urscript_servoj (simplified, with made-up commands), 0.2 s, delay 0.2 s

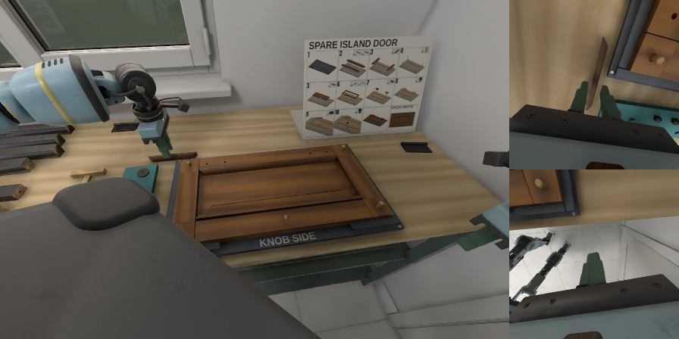R joints 123 42 -88 101 93 -92 8, 522 -203 91, 0 1 -100, 78 -63 -1, 0. L joints 123 90 -97 110 -92 86 -27, 399 507 39, 0 0 -100, -74 -67 0, 24. Torso joints 360. Base. Head 34 49. Camera 195 44 439, 54 37 -75, 57 -82 0
right: servoj([2.1399, 0.7345, -1.5412, 1.7643, 1.6162, -1.6137, 0.1420])
right: rq_move(255)
left: servoj([2.1407, 1.5735, -1.6850, 1.9280, -1.5982, 1.5024, -0.4785])
left: rq_move(199)
set_torso([0.360])
set_base([0.000, 0.000, 0.0000])
set_head([0.6009, 0.8492])

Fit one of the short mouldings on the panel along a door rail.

left: servoj([2.1020, 1.5656, -1.7051, 1.9267, -1.6200, 1.4508, -0.4695])
set_base([0.000, 0.000, 0.0001])
